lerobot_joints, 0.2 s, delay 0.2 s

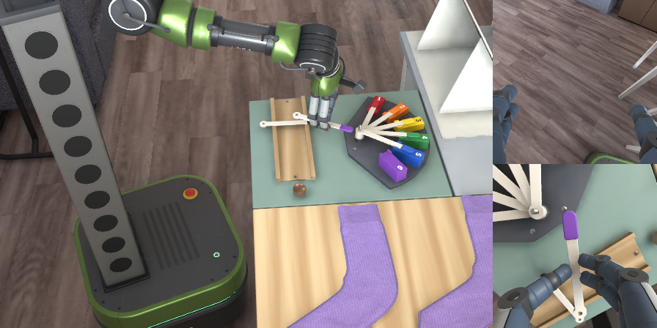R joints 28 -8 87 37 -70 99, 401 -328 858, -5 -3 -100, -73 -68 6, 7, tips 0 -12 145, 12 12 147, -12 12 146. L joints 75 -20 108 54 -110 17, 311 420 991, 69 13 -71, 18 -98 0, 126, tips 0 75 145, 12 -74 147, -12 -74 147. Torso joints 819. Base. Camera -58 -1256 1780, 20 67 -71, 93 -35 -7
{"right_j1.pos": 28.0, "right_j2.pos": -8.0, "right_j3.pos": 87.5, "right_j4.pos": 37.0, "right_j5.pos": -70.4, "right_j6.pos": 99.5, "right_grip.pos": 5, "right_thumb_x.pos": 0.0, "right_thumb_y.pos": -11.7, "right_thumb_z.pos": 144.9, "right_index_x.pos": 11.5, "right_index_y.pos": 11.9, "right_index_z.pos": 146.5, "right_middle_x.pos": -11.5, "right_middle_y.pos": 12.1, "right_middle_z.pos": 146.4, "left_j1.pos": 75.4, "left_j2.pos": -19.9, "left_j3.pos": 108.4, "left_j4.pos": 53.9, "left_j5.pos": -110.0, "left_j6.pos": 17.3, "left_grip.pos": 100, "left_thumb_x.pos": 0.0, "left_thumb_y.pos": 75.2, "left_thumb_z.pos": 145.4, "left_index_x.pos": 11.5, "left_index_y.pos": -74.1, "left_index_z.pos": 146.5, "left_middle_x.pos": -11.5, "left_middle_y.pos": -74.1, "left_middle_z.pos": 146.5, "t1.pos": 819.3, "forward.pos": 0.0, "left.pos": 0.0, "turn_left.pos": 0.0}

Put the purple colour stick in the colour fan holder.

{"right_j1.pos": 29.3, "right_j2.pos": -0.4, "right_j3.pos": 79.9, "right_j4.pos": 32.2, "right_j5.pos": -60.1, "right_j6.pos": 116.2, "right_grip.pos": 0, "right_thumb_x.pos": 0.0, "right_thumb_y.pos": 2.7, "right_thumb_z.pos": 138.5, "right_index_x.pos": 11.5, "right_index_y.pos": 0.5, "right_index_z.pos": 142.2, "right_middle_x.pos": -11.5, "right_middle_y.pos": 0.2, "right_middle_z.pos": 141.5, "left_j1.pos": 75.4, "left_j2.pos": -19.9, "left_j3.pos": 108.4, "left_j4.pos": 53.9, "left_j5.pos": -110.0, "left_j6.pos": 17.3, "left_grip.pos": 100, "left_thumb_x.pos": 0.0, "left_thumb_y.pos": 75.2, "left_thumb_z.pos": 145.4, "left_index_x.pos": 11.5, "left_index_y.pos": -74.1, "left_index_z.pos": 146.5, "left_middle_x.pos": -11.5, "left_middle_y.pos": -74.1, "left_middle_z.pos": 146.5, "t1.pos": 819.4, "forward.pos": -0.1, "left.pos": 0.0, "turn_left.pos": 0.0}
